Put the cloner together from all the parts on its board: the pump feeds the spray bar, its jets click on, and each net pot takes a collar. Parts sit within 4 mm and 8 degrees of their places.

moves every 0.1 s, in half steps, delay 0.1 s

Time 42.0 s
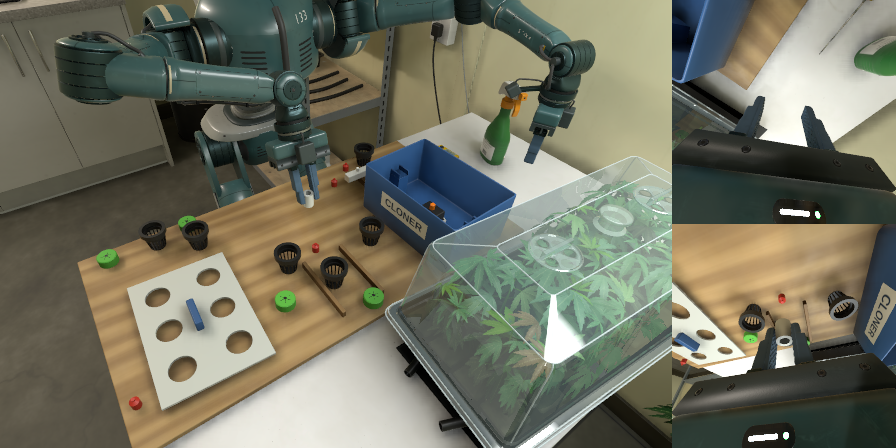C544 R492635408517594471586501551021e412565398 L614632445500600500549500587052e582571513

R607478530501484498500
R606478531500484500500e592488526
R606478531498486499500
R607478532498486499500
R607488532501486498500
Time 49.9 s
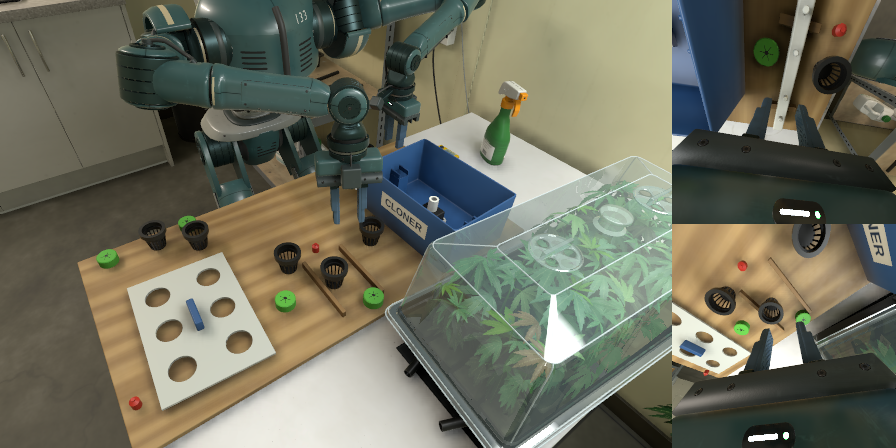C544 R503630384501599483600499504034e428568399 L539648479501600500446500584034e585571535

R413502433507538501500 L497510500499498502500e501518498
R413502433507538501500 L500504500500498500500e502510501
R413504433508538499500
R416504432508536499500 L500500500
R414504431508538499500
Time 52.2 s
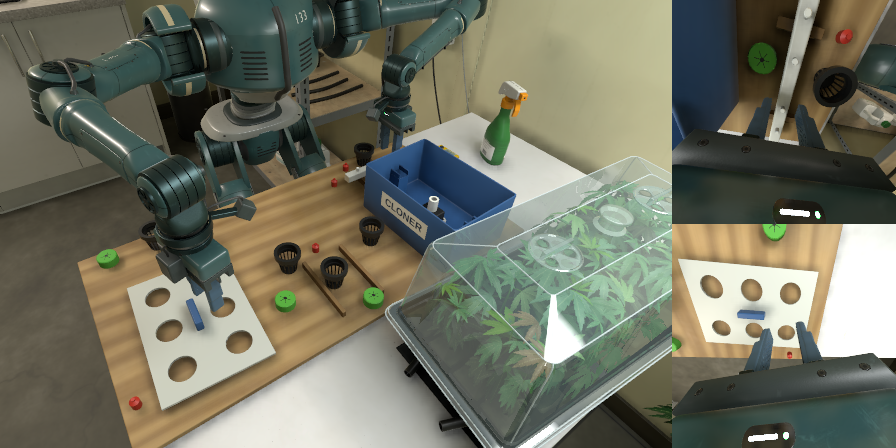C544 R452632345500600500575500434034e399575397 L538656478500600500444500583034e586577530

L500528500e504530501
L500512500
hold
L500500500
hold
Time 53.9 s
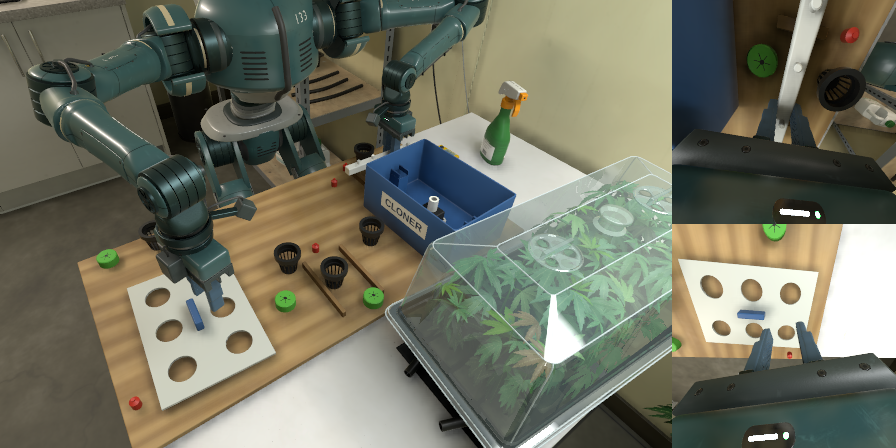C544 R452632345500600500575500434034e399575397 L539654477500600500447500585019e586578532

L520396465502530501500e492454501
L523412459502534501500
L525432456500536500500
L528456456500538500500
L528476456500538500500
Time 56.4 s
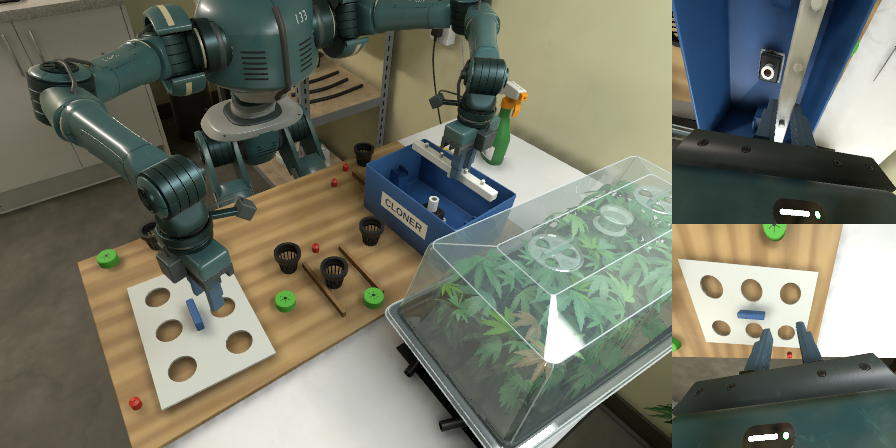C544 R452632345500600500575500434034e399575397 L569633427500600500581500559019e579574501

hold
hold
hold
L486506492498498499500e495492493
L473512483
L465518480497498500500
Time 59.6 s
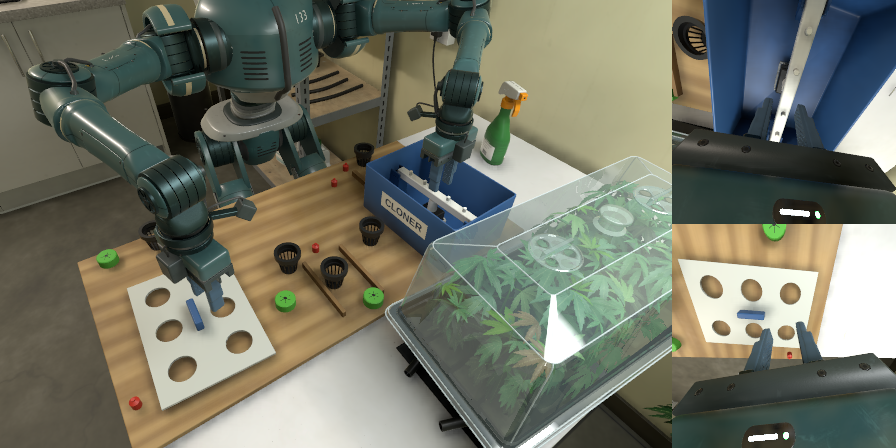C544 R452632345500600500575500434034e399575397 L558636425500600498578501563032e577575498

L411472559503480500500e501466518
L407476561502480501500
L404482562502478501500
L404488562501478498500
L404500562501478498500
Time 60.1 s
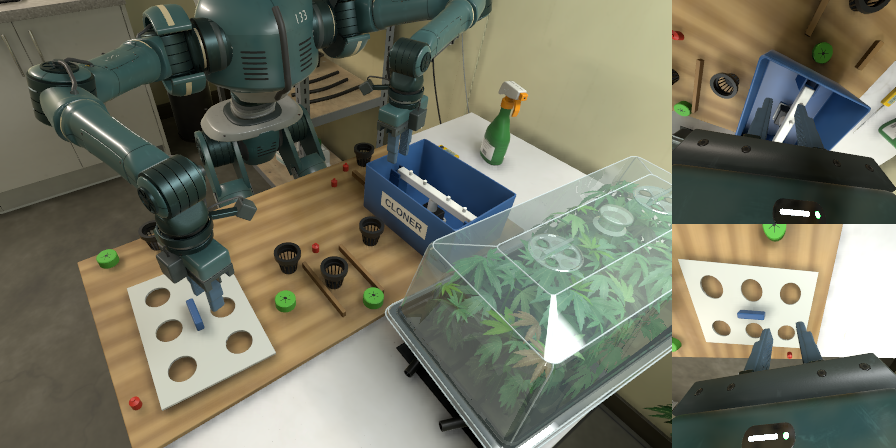C544 R453632345500600500575500434034e399575397 L532629442501600499564501577032e577566502

L407512561502478501500e483484479
L414536556502480501500e483492471
L424558549502484501500e479504460
L431576545502486501500e479524450
L440576539500486500500e477530448
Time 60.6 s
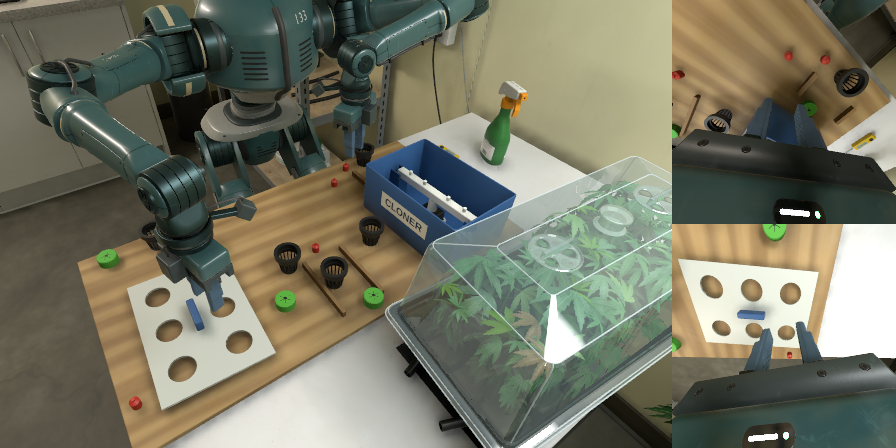C544 R452632345500600500575500434034e399575397 L510641456501600500550500587032e572566493

L455560531499490502500e479524460
L472538519499494502500e489520476
L485520509500496500500e494514485
L493510502e496506492
Le497498497
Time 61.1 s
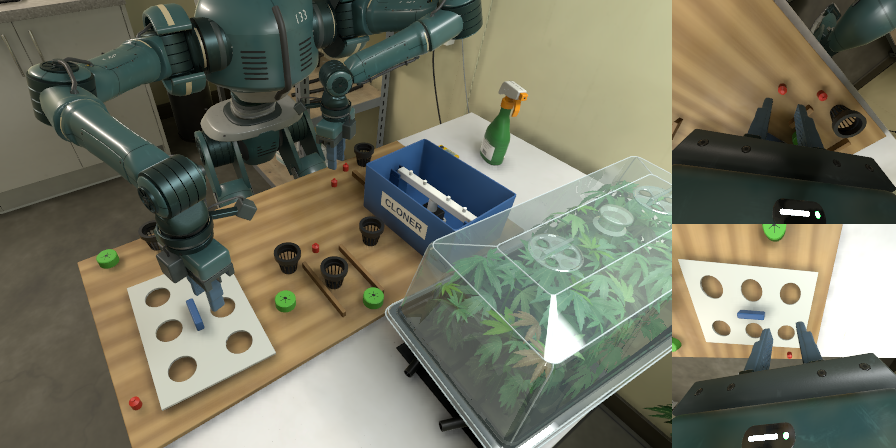C544 R452632345500600500575500434034e399575397 L502650461501600500545500589032e568570486

L500500500
hold
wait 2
L496510499
L491526498
L494556498
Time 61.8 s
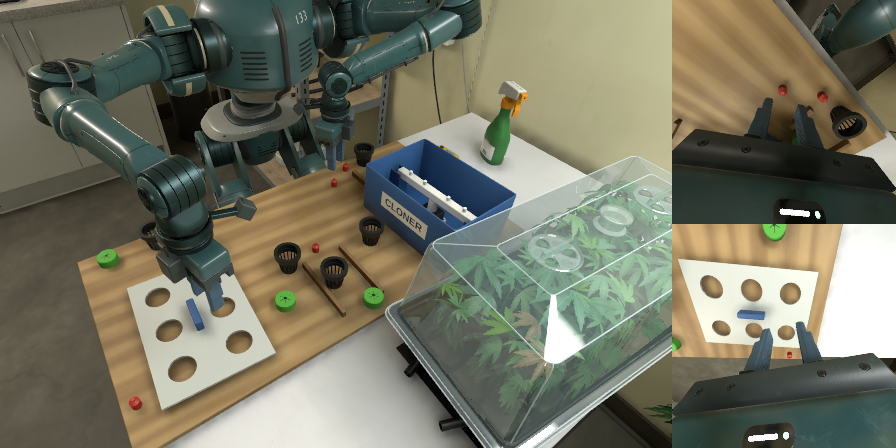C544 R452632345500600500575500434034e399575397 L502651461500600500545500589032e568570485

L498574499
L499562502
L499534502
L500512500499500502500
hold
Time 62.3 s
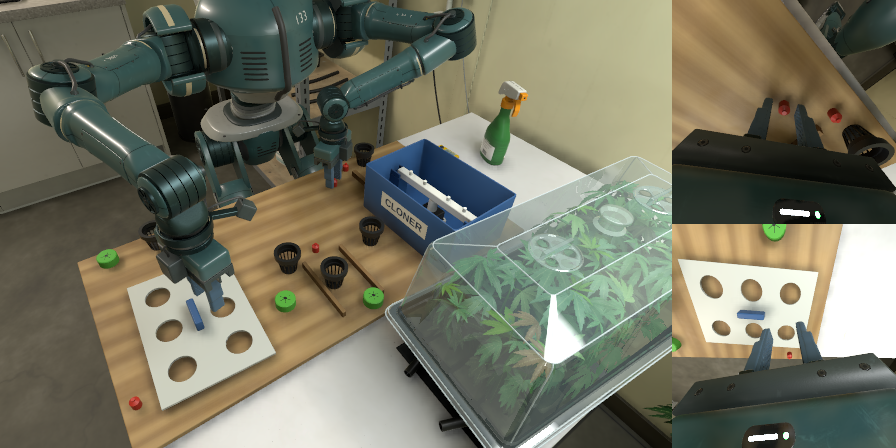C544 R452632345500600500575500434034e399575397 L501665461500600500545500589032e566580481

hold
hold
L500500500500500500468
hold
hold
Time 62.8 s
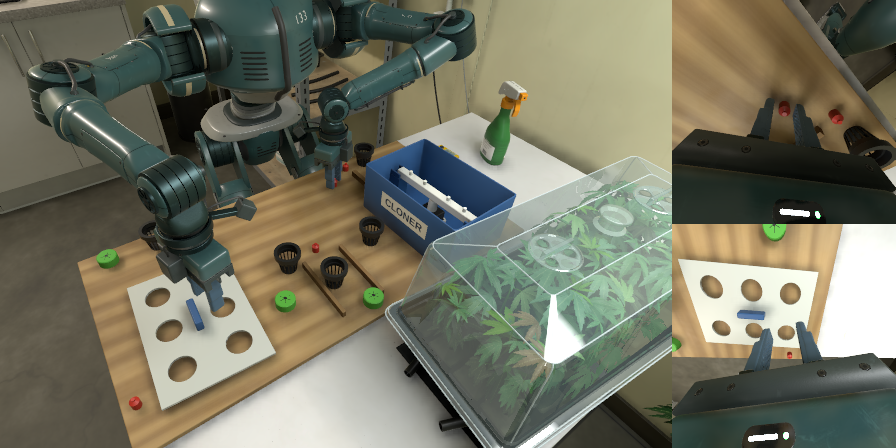C544 R452632345500600500575500434034e399575397 L501665461500600500545500589019e567580481

hold
hold
hold
L500496500
L503482500
L508464496
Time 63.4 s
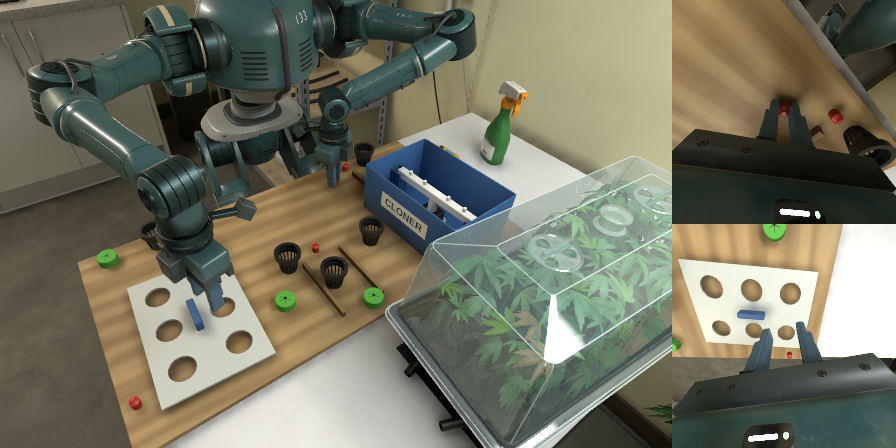C544 R452632345500600500575500434034e399575397 L502664461500600500545500589015e567579482

L522438489
L536416480
L547406474
L552408470503500500500e521450553
L556410468e518456551
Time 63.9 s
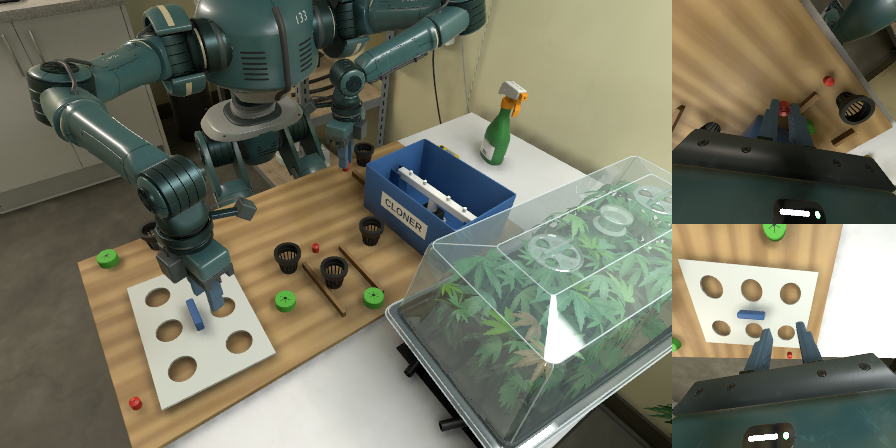C544 R452632345500600500575500434034e399575397 L510645456500600499545501589015e572570491

L562416465e518464551
L573438461
L583462457
L592488453
L594510450500500500500
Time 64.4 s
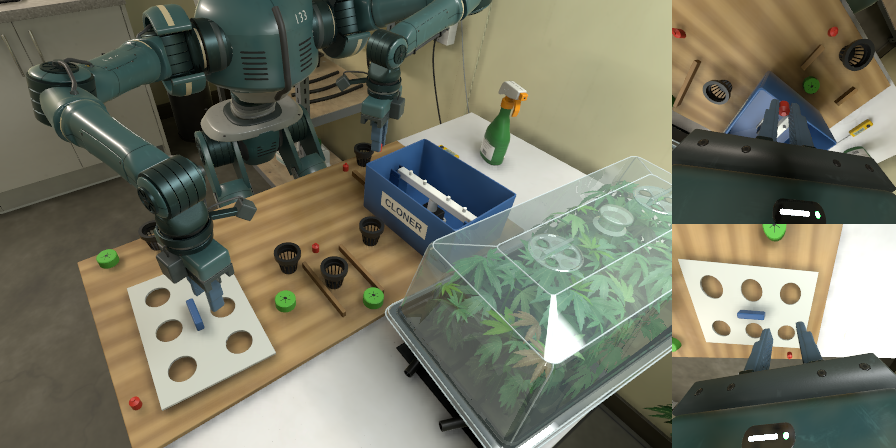C544 R452632345500600500575500434034e399575397 L531629445500600500545500589015e577564504

L594526450
L589532453
L566526466e502516494
L542516477e499506494
L520508488
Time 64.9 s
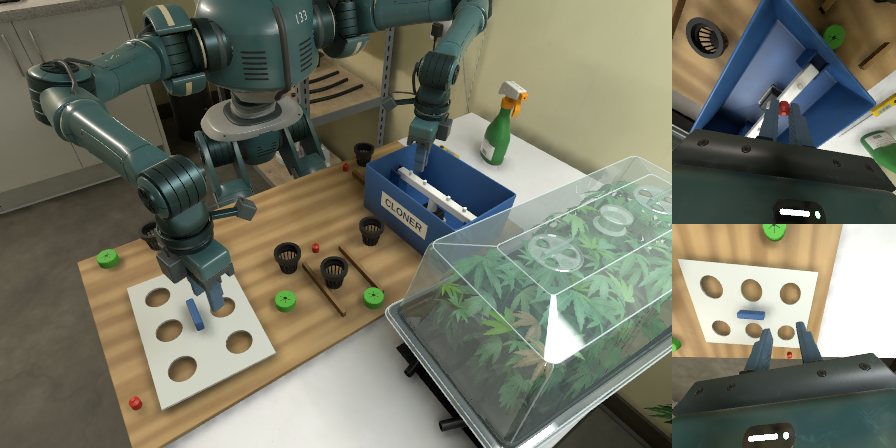C544 R453632345500600500575500434034e399575397 L551635435500600500545500589015e579570503

L508504493
hold
hold
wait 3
L504510501499500502500
L509518502
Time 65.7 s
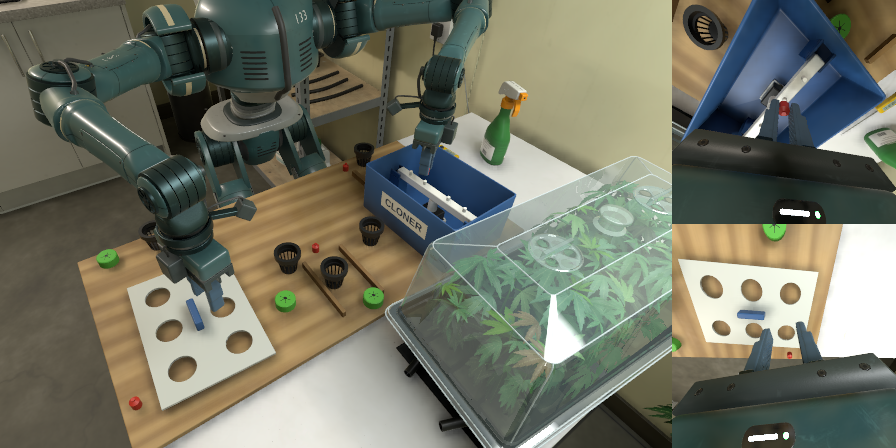C544 R452632345500600500575500434034e399575397 L552635434500600500545500589015e579570503

L507522501499500502500
L503520500
L500518500
L500514500
L500512500
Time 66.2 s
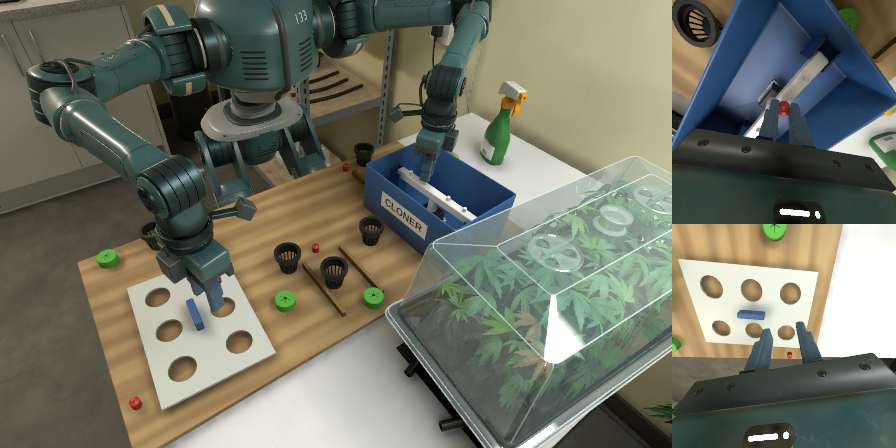C544 R452632345500600500575500434034e399575397 L553640434499600499545501589015e579573504

L500512500
hold
L500506500
hold
hold
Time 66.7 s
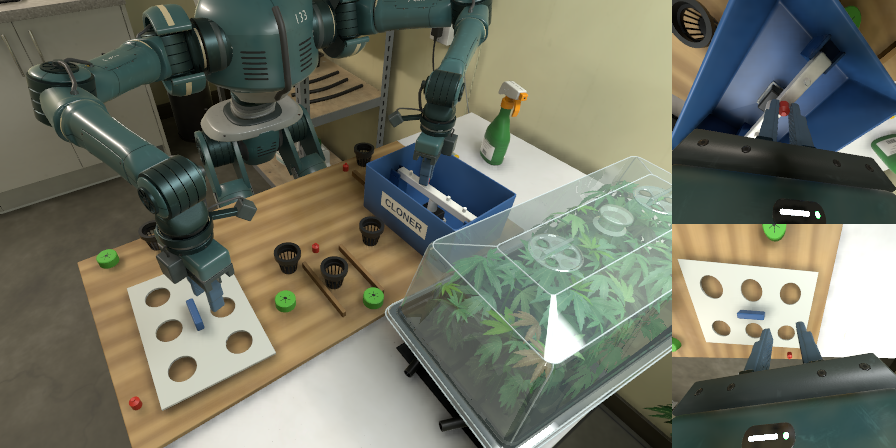C544 R452632345500600500575500434034e399575397 L553642434499600499545501589015e579573503

L500508500
L500516500
L500520500
L500526500500500500500
L500530500
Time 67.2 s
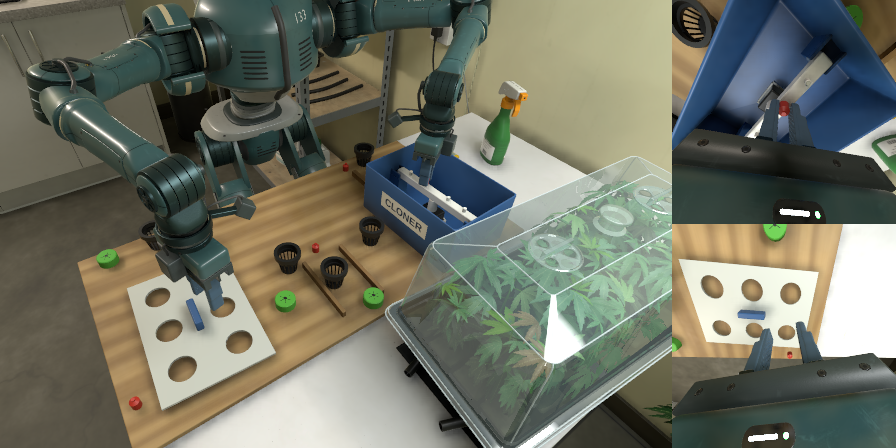C544 R452632345500600500575500434034e399574397 L553642434500600498545502589015e580574503

L500532500
hold
L500528500
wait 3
L500512500
L500502500
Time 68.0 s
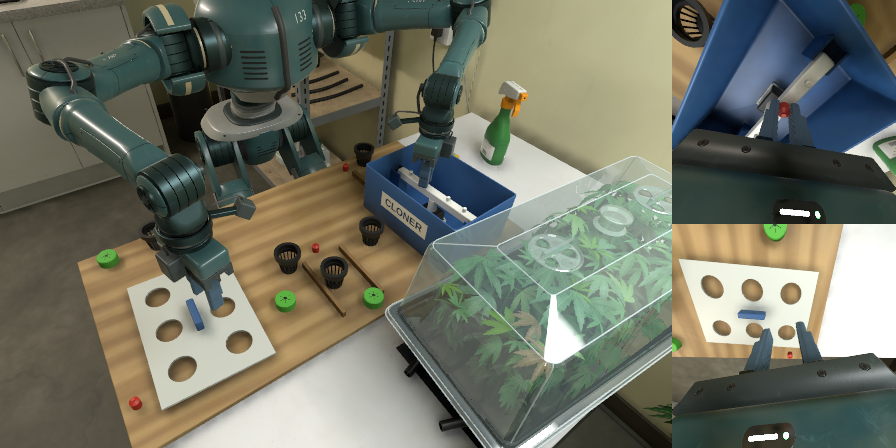C544 R452632345500600500575500434034e399575397 L553644434500600498545502589015e580574503

L500494500
L500490500
hold
hold
hold
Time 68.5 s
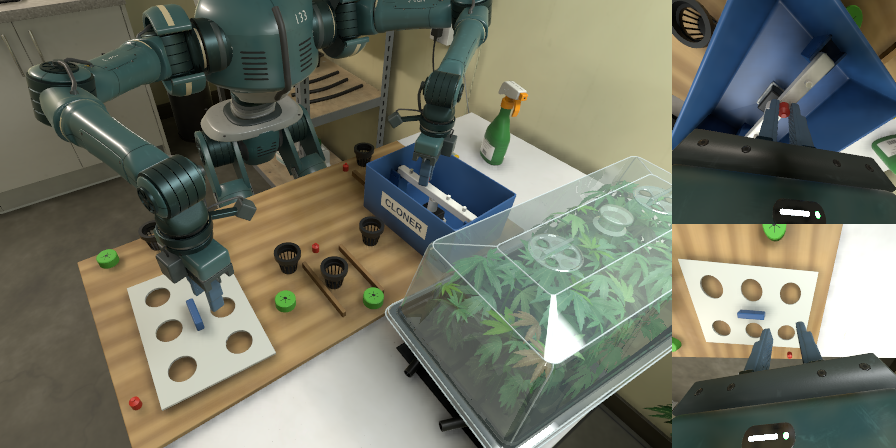C544 R452632345500600500575500434034e399575397 L553643434499600499545501589015e580574504

hold
hold
L500506500
L500510500
L500510500
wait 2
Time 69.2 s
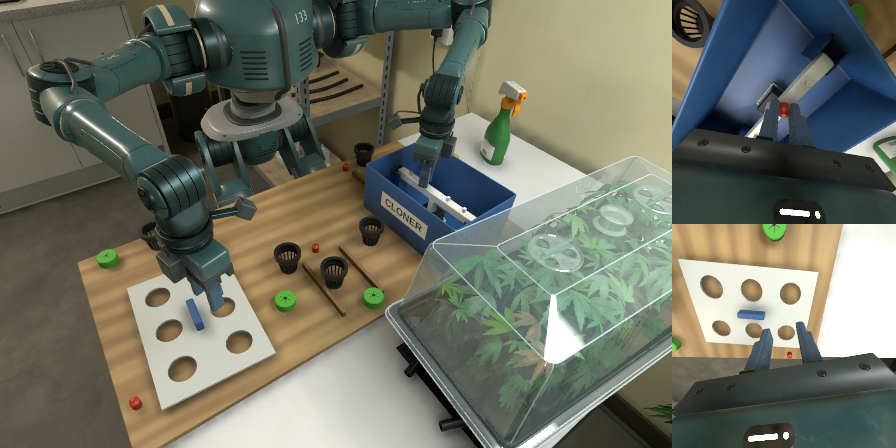C544 R452632345500600500575500434034e399575397 L553644434500600498545502589015e580574503

L500502500502500501515
hold
hold
hold
hold
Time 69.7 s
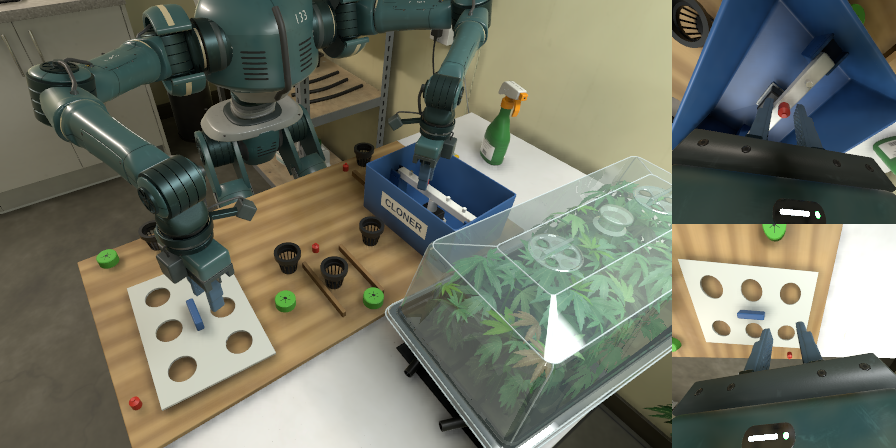C544 R452632345500600500575500434034e399575397 L553644434499600499545501589030e580575503

hold
L500492500
L499474502
L492456507500504500500e498474509
L485444516500512503500
L472448529503520505500
L457462540507528508500
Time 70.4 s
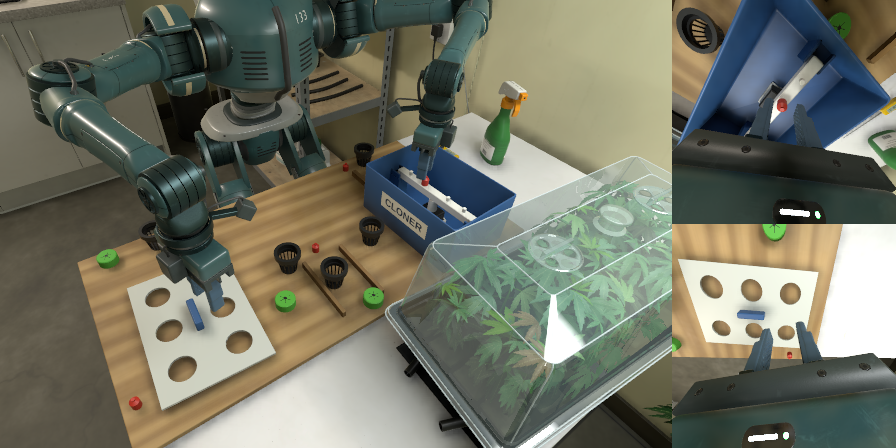C544 R452632345500600500575500434034e399575397 L552636436498600499548502588030e579570505

L448476548508534509500
L447484553510536510500
L447490553510536510500
L447496553510536510500e499496502
L447504553511536509500e498496499
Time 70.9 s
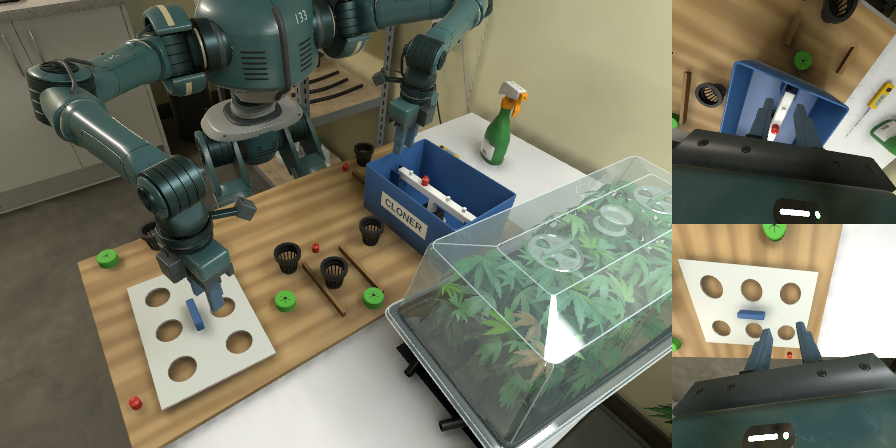C544 R452632345500600500575500434034e399575397 L539629448492599507572501570030e580569509

L447512553512536507500
L449526554512536507500
L449538554511536506500
L449546554511536506500
L449548554512536504500e489520463
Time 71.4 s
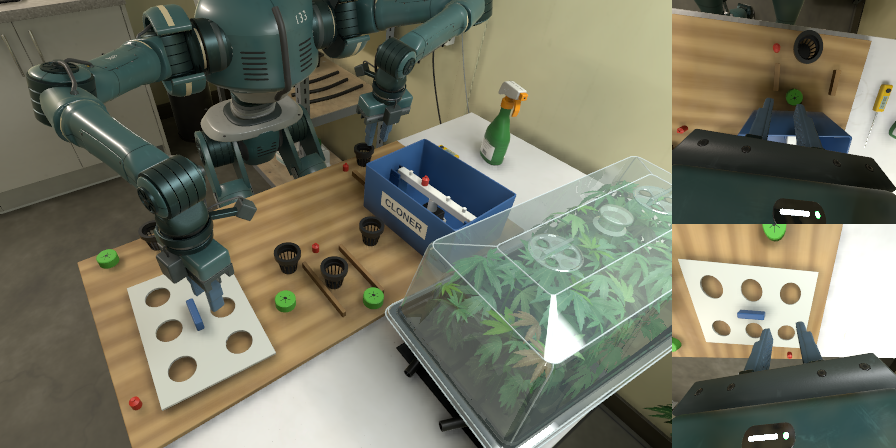C544 R452632345500600500575500434034e399575397 L524636464491597521592500539030e580572505

L450550552513536503500e487516459
L453550552513534503500
L461544543510530503500
L472532529506520502500
L483518517504512501500
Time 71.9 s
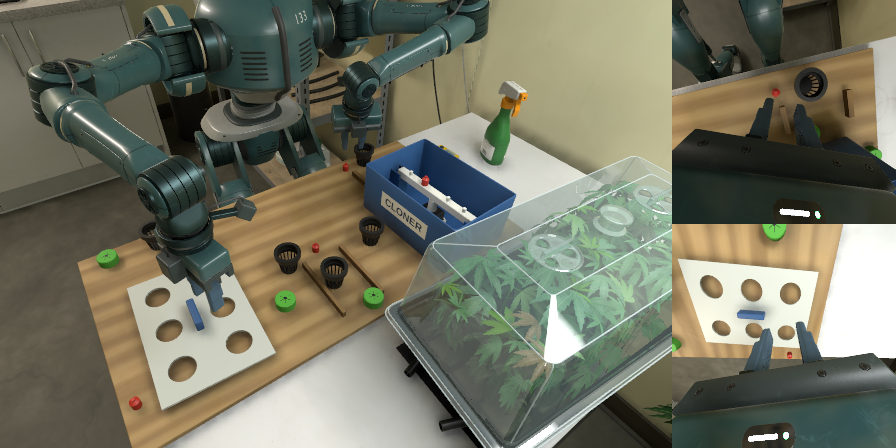C544 R452632345500600500575500434034e399575397 L512647475496595532599500512030e576577496

L494508508
L497504503
L500502500500500500500
L500500500
hold
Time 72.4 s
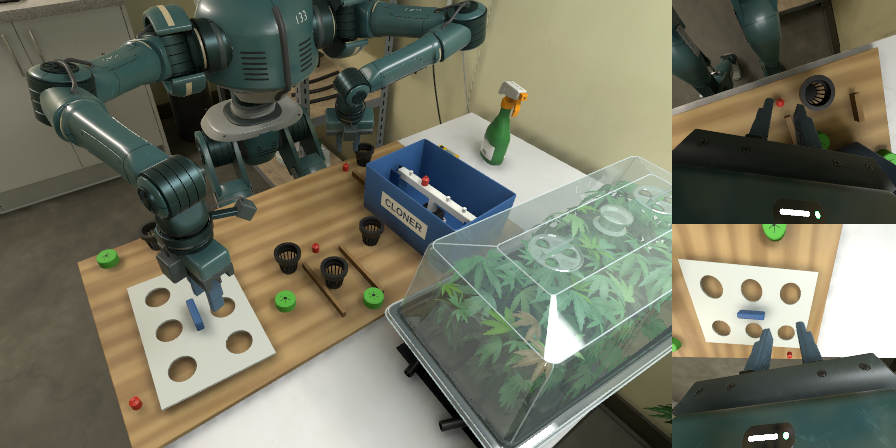C544 R452632345500600500575500434034e399575397 L510650478498594534600500506030e575579493

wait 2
L497510500
L494522501
L496536502
L498544499
L500548500
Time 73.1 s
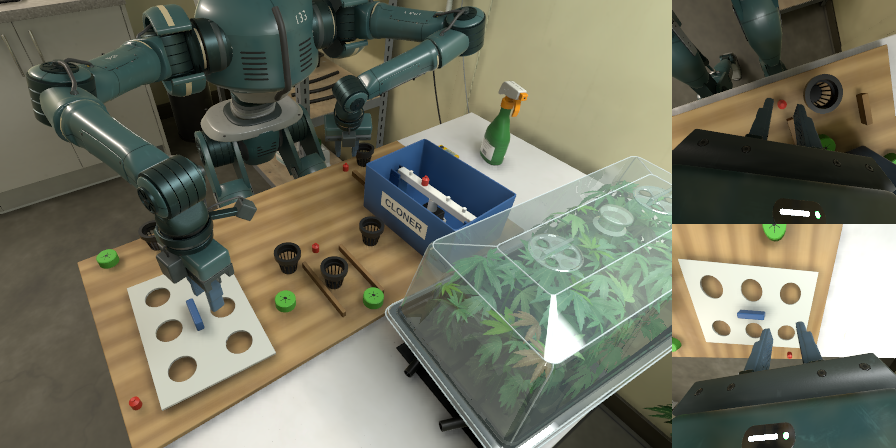C544 R452632345500600500575500434034e399575397 L509657478498594534600500507030e574583491

L499546502
L499536502e496512492
L500522500e497504495
L501510498e497506497
L500504500e502504501
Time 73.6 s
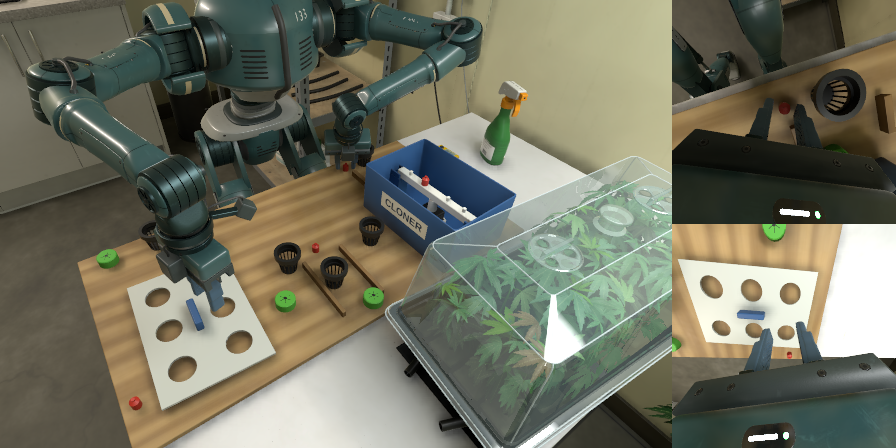C544 R452632345500600500575500434034e399575397 L509665478498594535600500506030e573587490

hold
hold
L500500500500500500470
hold
L500500500
hold
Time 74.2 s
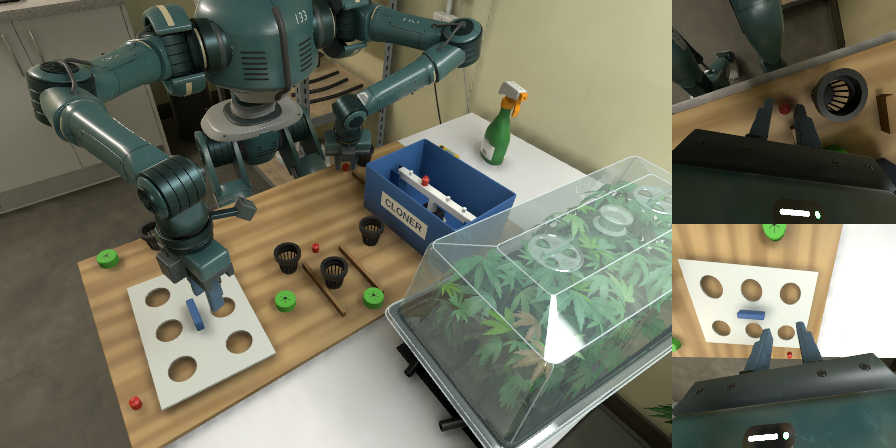C544 R452632345500600500575500434034e399575397 L509665478498594534600500506030e574587490

hold
hold
hold
hold
L500498500
L500484500
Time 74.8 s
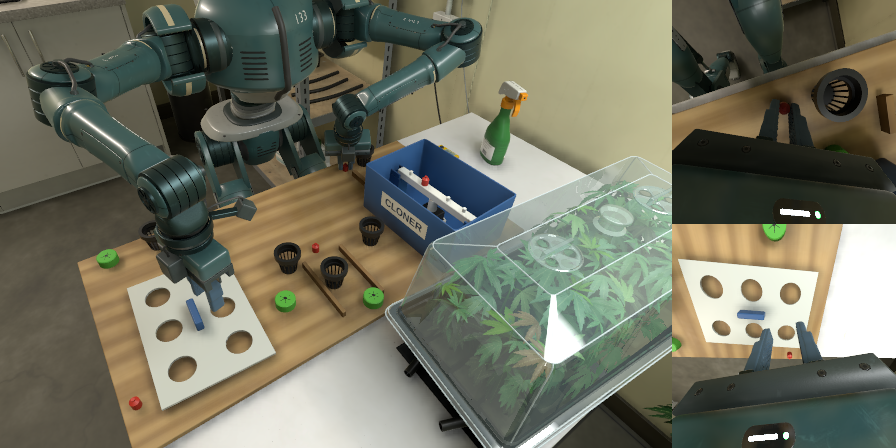C544 R452632345500600500575500434034e399575397 L509665478498594534600500506015e574587490

L501466498
L504438495
L510416490500498500500
L524414476500496500500
L540422463502492501500
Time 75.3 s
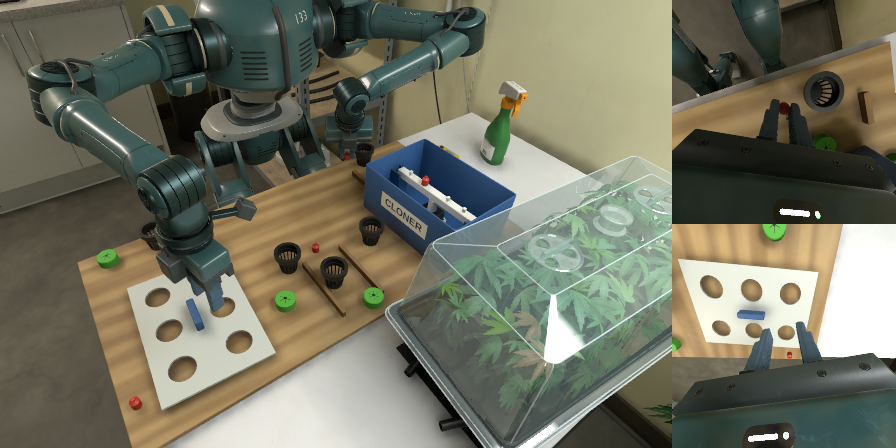C544 R452632345500600500575500434034e399575397 L511650476497594534600500507015e576578494

L553430450503488500500e512460533
L559436442501488498500
L563442438500488500500
L566446437500486500500
L570460435500486500500
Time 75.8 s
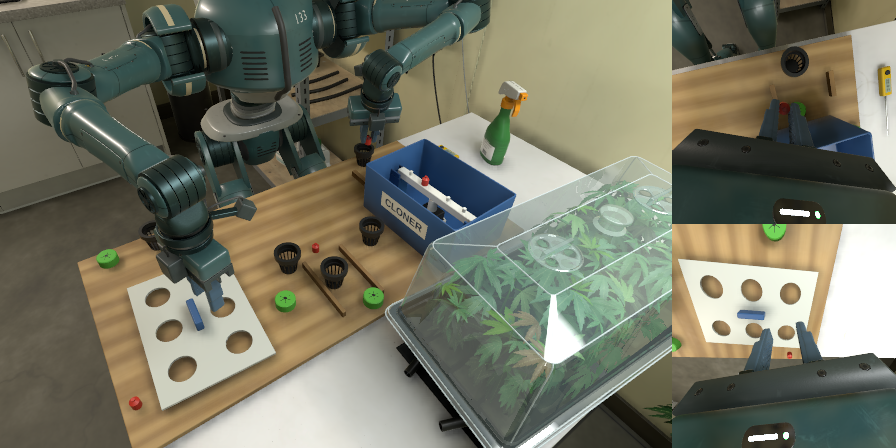C544 R452632345500600500575500434034e399575397 L524634464494594534599501516015e577571500

L571476431500486497500e495492493
L569504433500486497500e493502484
L563526440498486499500e493514479
L544534458500490500500
L526528474
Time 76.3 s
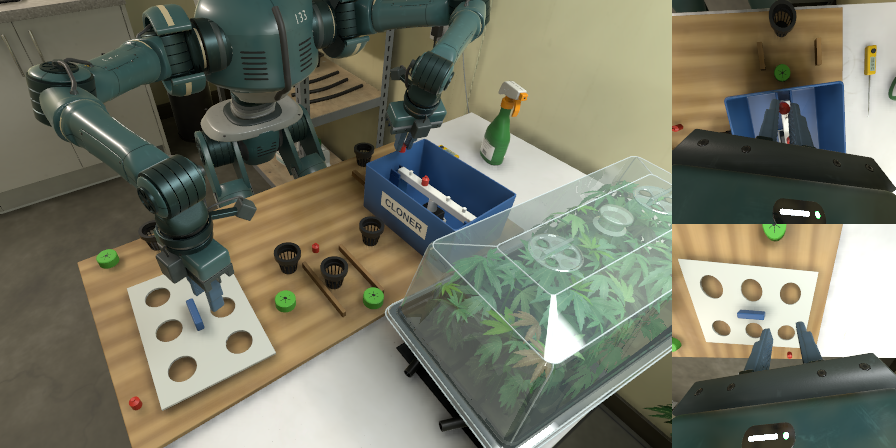C544 R452632345500600500575500434034e399574397 L543631446489594533595501530015e576573497

L512518489
L504510495
L501504498500498500500
hold
hold
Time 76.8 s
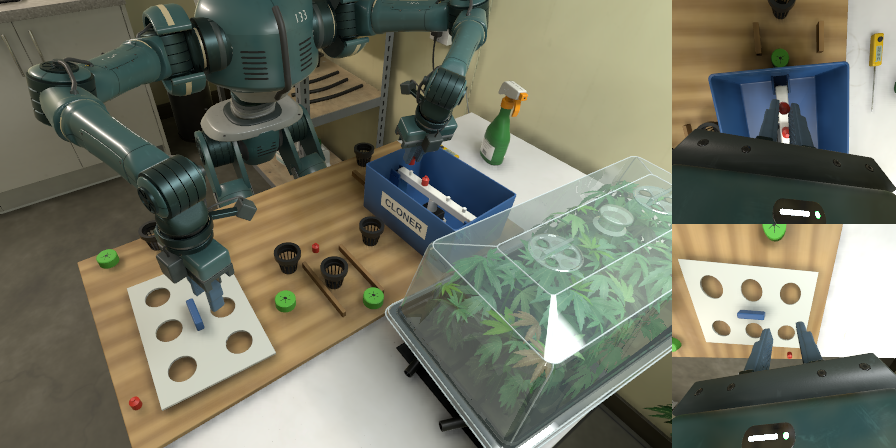C544 R452632345500600500575500434034e399575397 L546635444489594533595500532015e576574496

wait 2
L504508498
L507516498
L504522498
L501522498
L500518500
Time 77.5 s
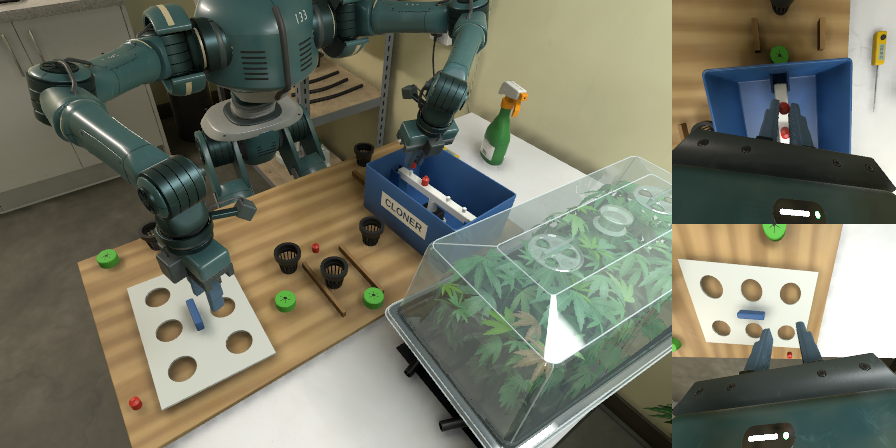C544 R453632345500600500575500434034e399575397 L547637443488594533595500532015e576575496

L500514500
L500510500
L500510500
hold
hold
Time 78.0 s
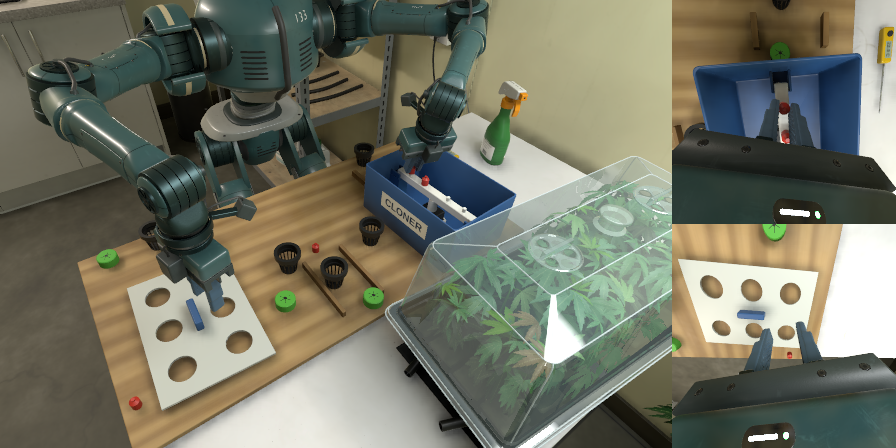C544 R452632345500600500575500434034e399575397 L547641443489594533595500532015e576577495

hold
L499508502
L499516502
L500520503
L500524503
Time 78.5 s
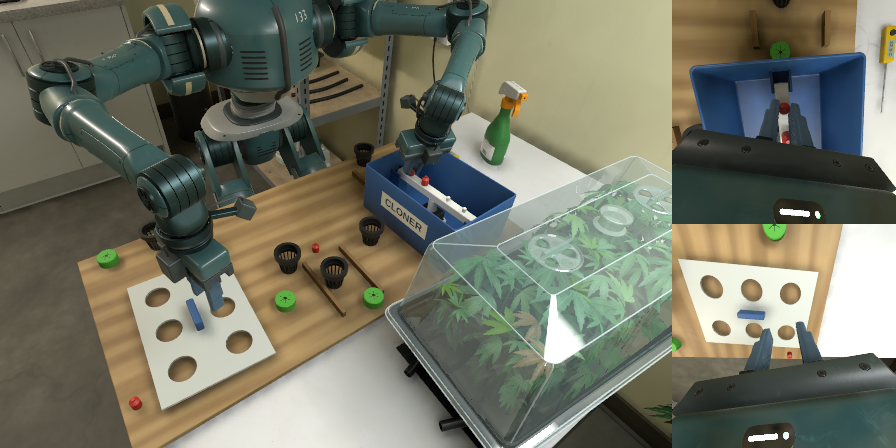C544 R452632345500600500575500434034e399574397 L546642443489594533595500532015e576578495

L499526504
L499528504
L499528504
hold
hold
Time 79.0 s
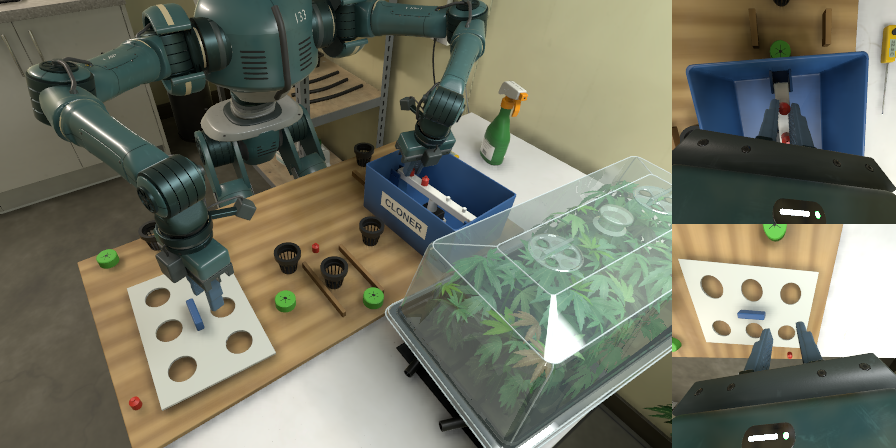C544 R452632345500600500575500434034e399575397 L547643443489594533595500532015e576579495

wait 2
L499510502
L500502500
L500494500
L500490500
hold
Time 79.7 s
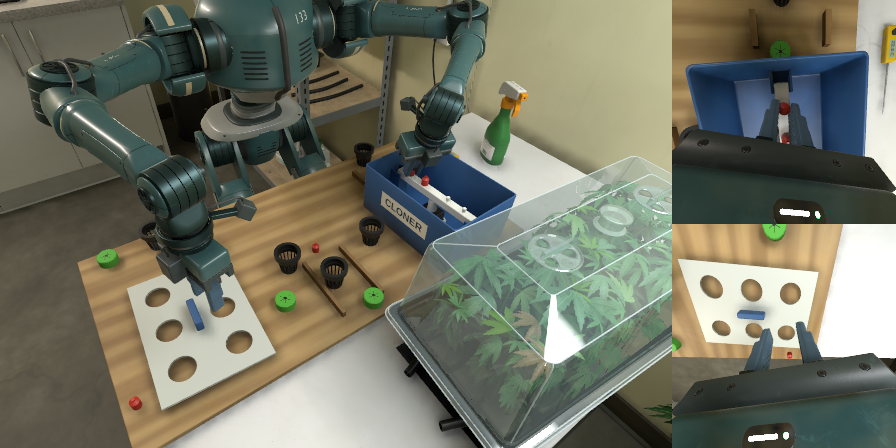C544 R452632345500600500575500434034e399575397 L547643443488594533595500532015e576578495

hold
hold
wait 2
L500506500
L500510500
L500510500
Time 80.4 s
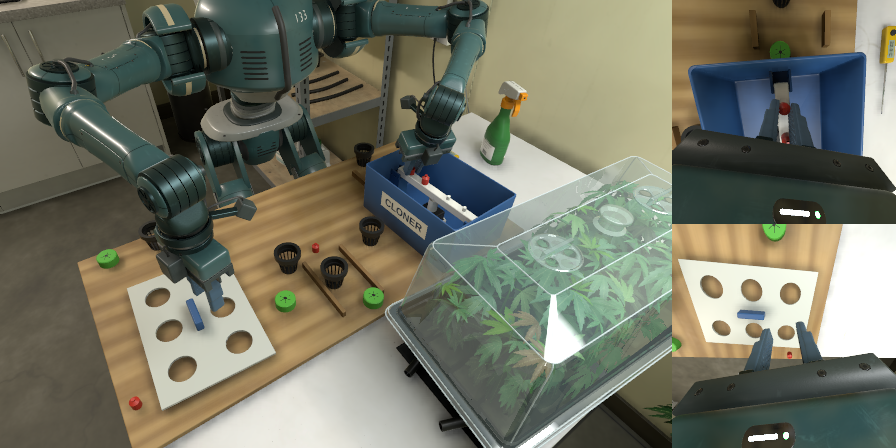C544 R452632345500600500575500434034e399574397 L547643443488594533595500532015e576578495

hold
hold
L500502500500500500515
hold
hold
hold
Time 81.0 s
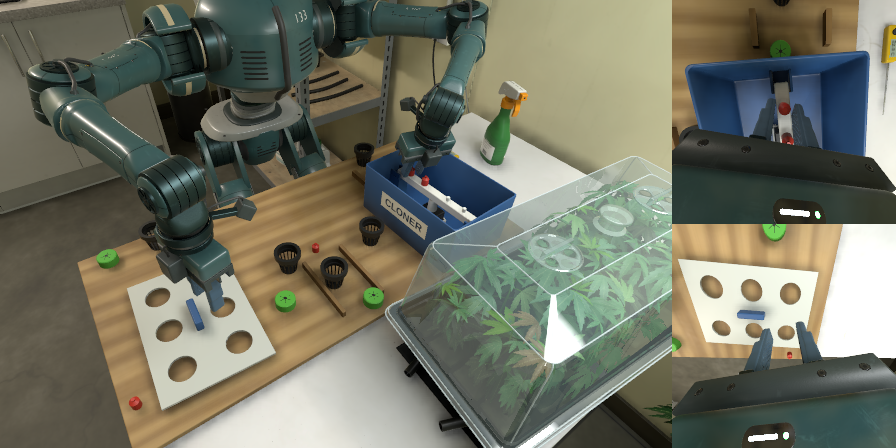C544 R452632345500600500575500434034e399575397 L547643443488594533595500532029e576579495

L501492498
L500478497
L492458494497498500500e496474499
L482442488496496499500
L464442474494490498500
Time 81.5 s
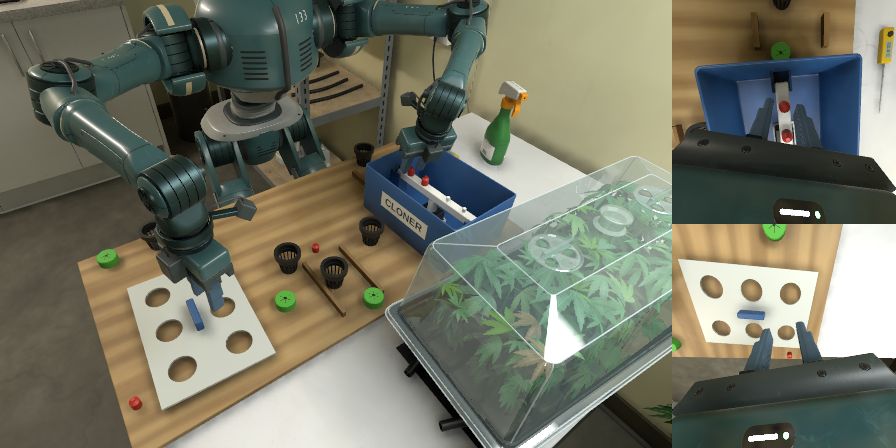C544 R453632345500600500575500434034e399575397 L546637442488594532594501533030e575574495

L443458456491484495500
L424476444488480493500
L415488437485478493500e459482449
L415502437485476493500e455484448
L416516438486476492500
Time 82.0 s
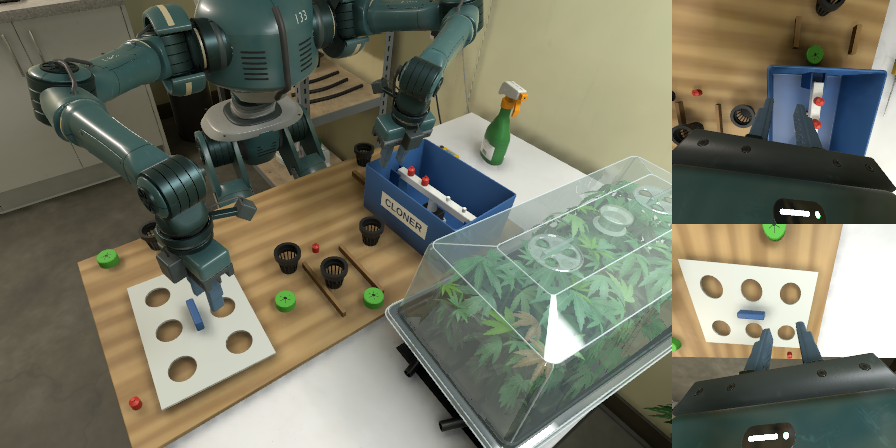C544 R452632345500600500575500434034e399575397 L530629431488597522589500546030e569570486

L418530439486478492500
L421542442486480492500
L427552444488480490500
L427556447488480490500
L429556448489480491500
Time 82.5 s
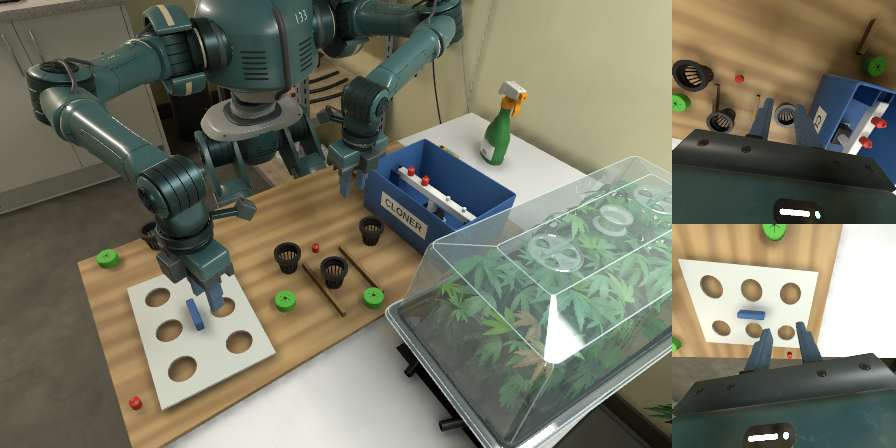C544 R452632345500600500575500434034e399575397 L509637415493599509578500563030e554572472

L432554448489482491500
L443546456491484492500
L460532470492490494500
L478518482495494496500
L491508492
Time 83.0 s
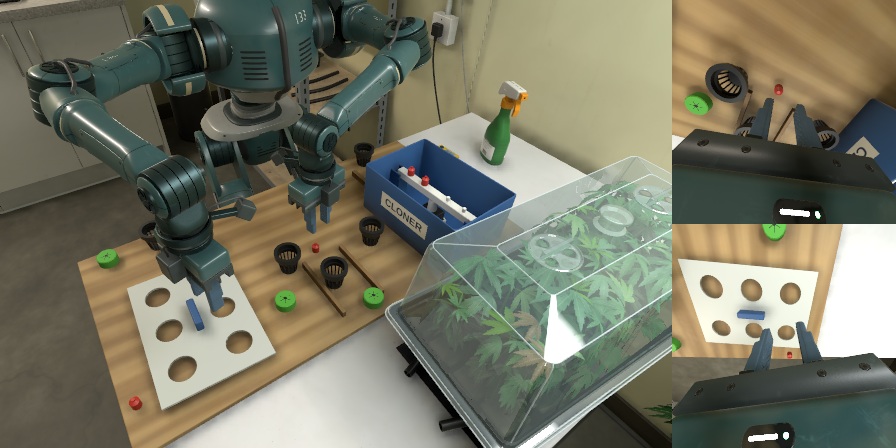C544 R452632345500600500575500434034e399575397 L492650403500600500567500574030e536579461

L497504497
hold
hold
hold
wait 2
L500510500
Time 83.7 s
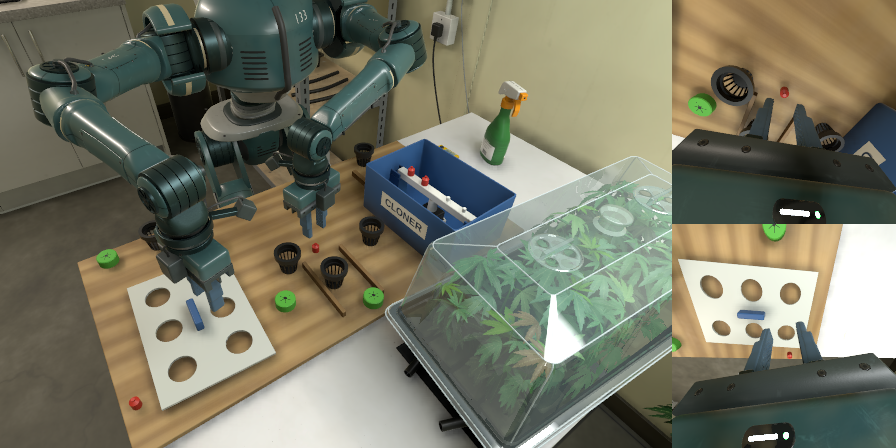C544 R452632345500600500575500434034e399575397 L492651403500600500567500575030e536579461

L499524502e495508496
L499552502e492524494
L500572500e491534495
L502562501e494536495
L500532500e495520496
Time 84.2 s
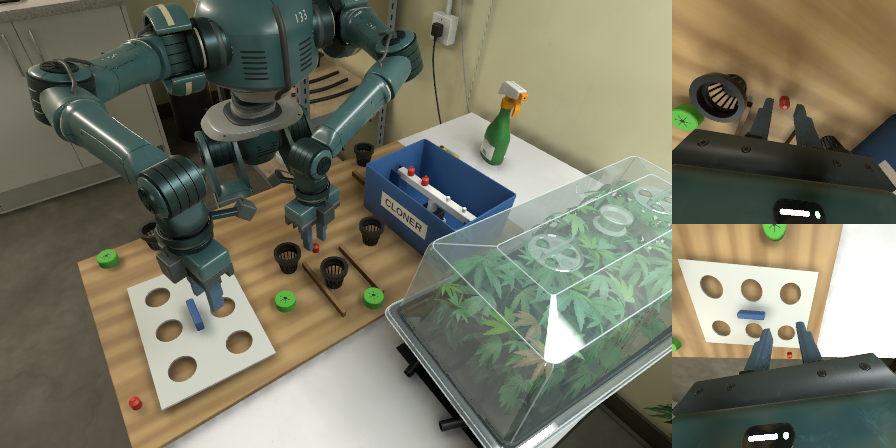C544 R452632345500600500575500434034e399575397 L492664403500600500567500575030e534585459

L500510500
hold
hold
hold
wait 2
L500500500500498500470
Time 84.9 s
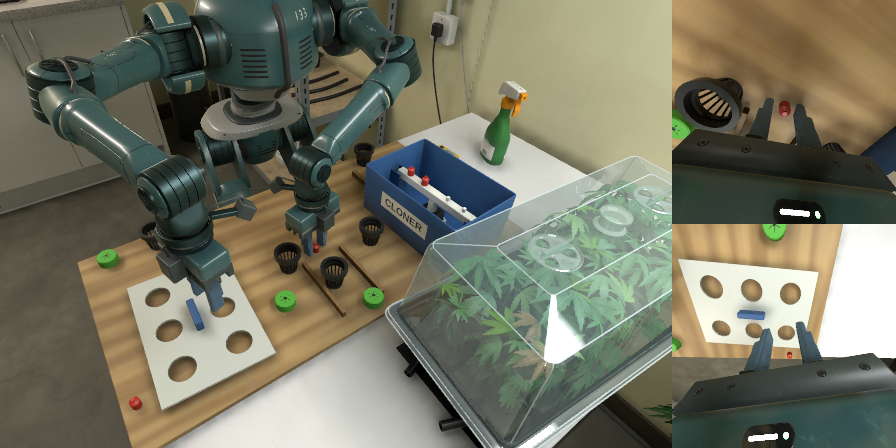C544 R452632345500600500575500434034e399574397 L492665403500600500567500575030e534586459

hold
L500500500500500500500
hold
hold
hold
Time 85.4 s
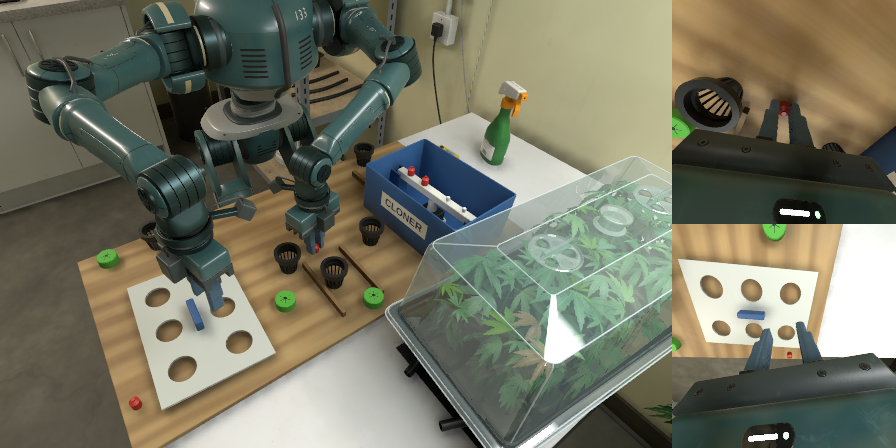C544 R452632345500600500575500434034e399574397 L492665403500600500566500575015e534586459

L503490500
L507474501
L526452503
L552436506
L576426507
L585426509
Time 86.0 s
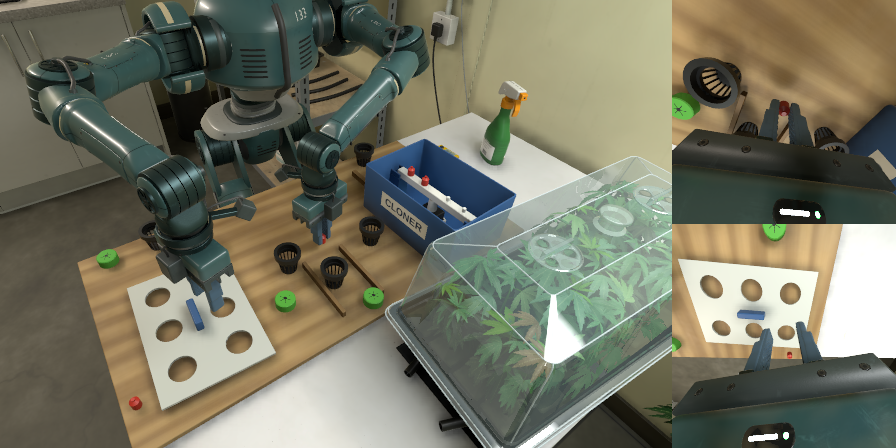C544 R452632345500600500575500434034e399574397 L499654403500600499566500575015e543578463

L591430509
L592432510
L594434511
L595436510
L598444509
